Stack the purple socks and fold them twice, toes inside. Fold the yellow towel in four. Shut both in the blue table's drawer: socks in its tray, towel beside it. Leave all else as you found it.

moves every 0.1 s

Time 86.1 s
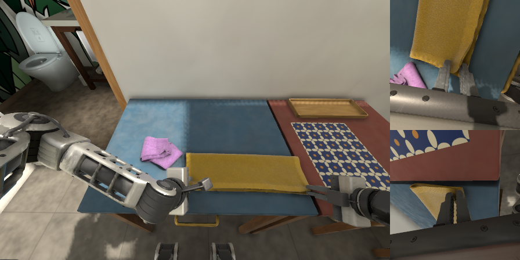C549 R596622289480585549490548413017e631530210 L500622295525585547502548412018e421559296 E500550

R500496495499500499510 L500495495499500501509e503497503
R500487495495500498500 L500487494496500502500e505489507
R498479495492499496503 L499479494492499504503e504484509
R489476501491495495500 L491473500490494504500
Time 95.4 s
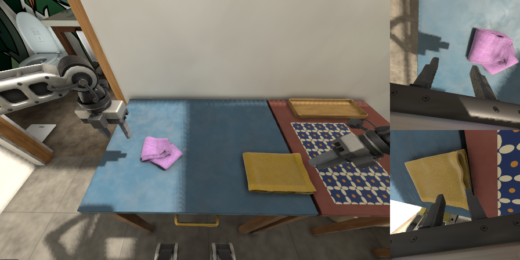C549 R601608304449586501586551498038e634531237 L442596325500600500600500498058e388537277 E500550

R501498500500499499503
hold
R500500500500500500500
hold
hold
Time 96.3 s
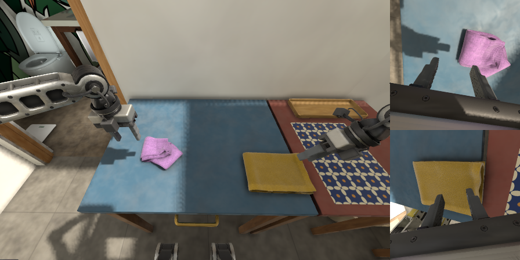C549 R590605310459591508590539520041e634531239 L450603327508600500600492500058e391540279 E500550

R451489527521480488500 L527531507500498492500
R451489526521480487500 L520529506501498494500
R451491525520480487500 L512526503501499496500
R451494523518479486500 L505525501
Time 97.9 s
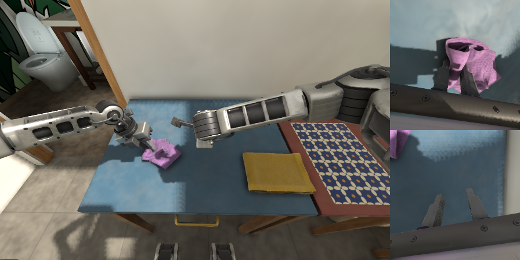C549 R513609338502582557502443582041e580540303 L462624329533594502594467502013e395553279 E500550

L507503499499500498490
R500500501 L504505499499500499494
R499500501500500500500 L503505499500500500494
L501504499500500501495
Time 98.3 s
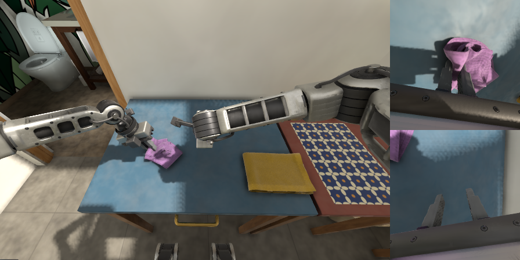C549 R512608339502582557502443582041e580540304 L464624330535594502594465502010e395553280 E500550

L502497500499501502495
L502488502499501502495
L504475505499502503500
L504464508500502505500
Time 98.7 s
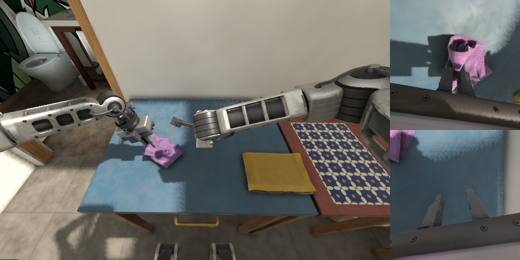C549 R512608338502582557502443582041e580540303 L465616331531595500595469501009e396551281 E500550

L504460513500502505500
L503463517500502504500
L501469524500502504500
L499474531500501503500e517485520
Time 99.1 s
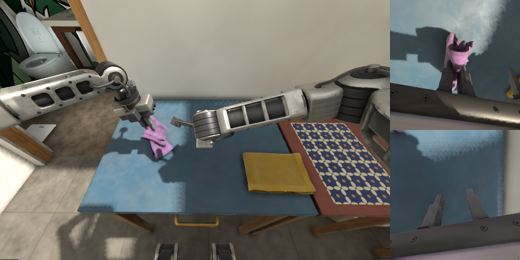C549 R512608339502582557502443582041e580540303 L466601340525597500597475498009e400545288 E500550

L498479539500501502500
L496483544500500502500
L496485547500500502500
L496486547
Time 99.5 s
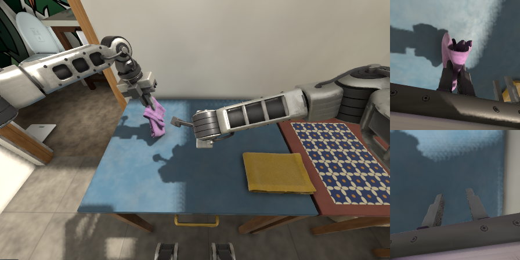C549 R512608338502582557502443582041e580540303 L464594359522597499597478498009e411540297 E500550

L496489538501500501500
L497493527501500501500
L498496514501500501500
hold
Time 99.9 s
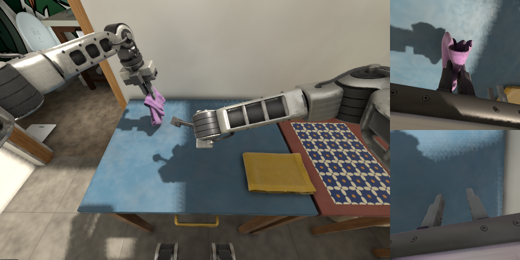C549 R512608338502582557502443582041e580540303 L463591368521598499598479498009e422537303 E500550

hold
hold
B499500500
B494500500
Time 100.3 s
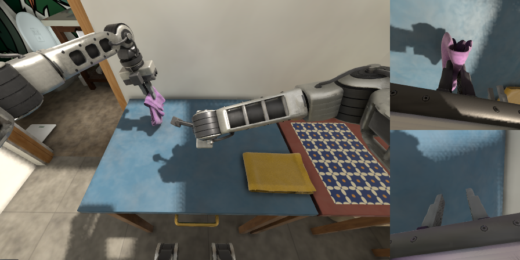C549 R512608338502582557502443582041e580540303 L463591368521598500598479498009e422537303 E500550

B483500501
B471500502
B460500503
B451500503
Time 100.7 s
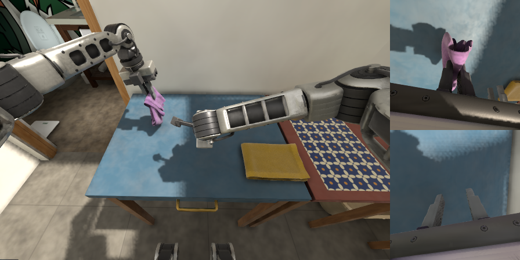C549 R512608338502582557502443582041e580540303 L463591368521598499598479498009e422537302 E500550

B443500504
B437500504
B434500504
B434499504
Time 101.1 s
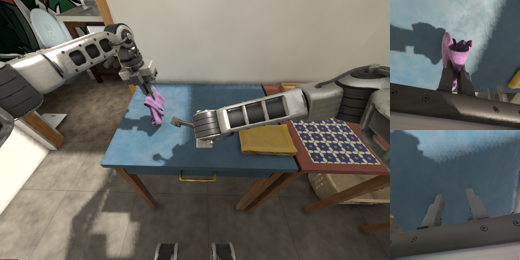C549 R512608339502582557502443582041e580540307 L463591368521598500598479498009e422537306 E500550

B436499504
B440500504
B446500504
B455500503
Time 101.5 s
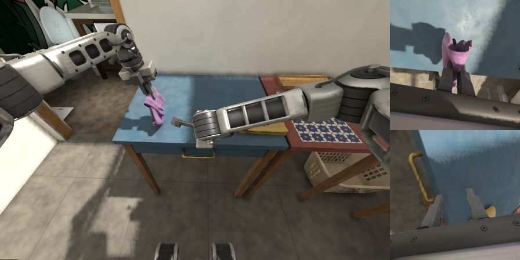C549 R512608339502582557502443582041e580540306 L463591368521598500598479498009e422537306 E500550

B464500502
R501501501 B475500501
B487500501
hold
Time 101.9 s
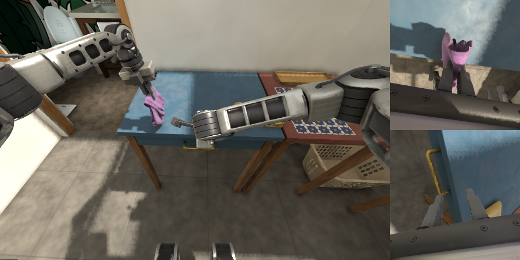C549 R513608339501582557502442582041e580540304 L463591368521598500598479498009e422537303 E500550

hold
hold
hold
hold
